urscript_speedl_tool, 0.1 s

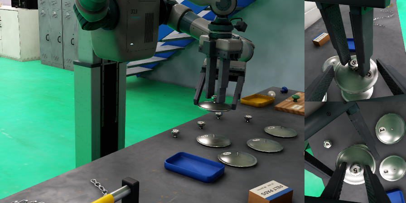R 189 280 1061, 0 100 0, 48 0 -88, 39. L 190 297 1063, -28 50 -82, -94 0 33, 97. Camera 413, 1 27 96, 100 -4 0

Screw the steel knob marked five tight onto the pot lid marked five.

speedl(in_tool([0.000, 0.000, 0.000, 0.00, 0.00, 0.00]), a=5) # right
rq_move(135) # right
speedl(in_tool([0.000, 0.000, 0.000, 0.00, 0.00, 0.00]), a=5) # left
rq_move(80) # left
